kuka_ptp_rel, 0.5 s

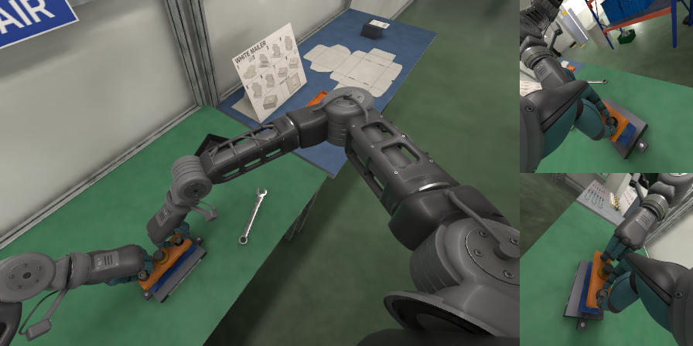R joints 79 45 -94 107 86 -46 -12, 484 -54 119, 0 -1 -100, 30 95 -1, 10, tips 17 29 125, 16 63 125, 7 44 65, -10 42 58. L joints 73 35 -83 90 109 -70 -67, 485 53 121, 1 0 -100, 40 91 0, 11, tips 15 -28 124, 15 -65 125, 6 -43 73, -10 -40 66. Torso joints 399. Base. Camera 204 -55 701, 35 -43 -83, -78 -63 0

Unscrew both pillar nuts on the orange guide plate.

R: PTP_REL {A1 -16.57, A2 -3.24, A3 15.09, A4 10.28, A5 -43.90, A6 -25.56, A7 62.26}
R: GRIP(10.1)
R: SET_thumb({thumb_x -1.0, thumb_y 0.1, thumb_z 0.0})
R: SET_index({index_x -1.0, index_y 1.0, index_z 0.0})
R: SET_middle({middle_x 0.0, middle_y -2.1, middle_z 5.9})
R: SET_ring({ring_x 0.1, ring_y -1.9, ring_z 7.5})
L: PTP_REL {A1 4.38, A2 -14.98, A3 -4.30, A4 -17.71, A5 3.25, A6 -26.43, A7 -41.08}
L: GRIP(10.8)
SET_torso({t1 1.5})
